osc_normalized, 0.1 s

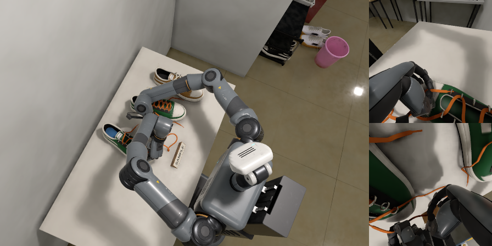R 417 -69 74, -65 70 -29, -23 -55 -80, 0, tips 17 39 108, 24 50 109, 6 45 63, -14 43 56. L 445 3 71, 51 17 -84, 71 -64 30, 0, tips 16 -39 107, 24 -50 109, 6 -45 63, -14 -43 56. Base. Camera 238 274 1452, 8 -35 -93, -86 -50 11

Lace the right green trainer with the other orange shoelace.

[0.012, 0.011, -0.001, 0.027, 0.013, 0.014, 1.00, 0.000, 0.000, 0.000, 0.000, 0.000, 0.000, 0.000, 0.000, 0.000, 0.000, 0.000, 0.000, 0.004, -0.005, -0.010, -0.022, 0.083, 0.086, 1.00, 0.000, 0.000, 0.000, 0.000, 0.000, 0.000, 0.000, 0.000, 0.000, 0.000, 0.000, 0.000, 0.000, 0.000, 0.000]
